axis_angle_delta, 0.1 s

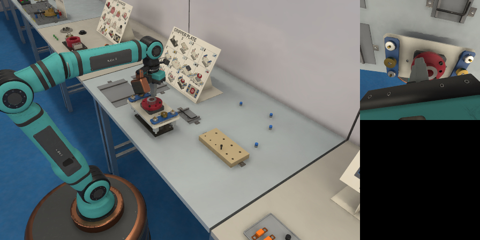R 422 109 989, 0 0 -100, 59 -81 0, 0. Base. Camera 110 -1021 1700, 29 75 -59, 93 -37 -1

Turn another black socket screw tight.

position: 0.0 0.0 0.1; rotation: 0.00 0.00 1.00 34.7; gripper: 0.0
base: 0.0 0.0 0.0
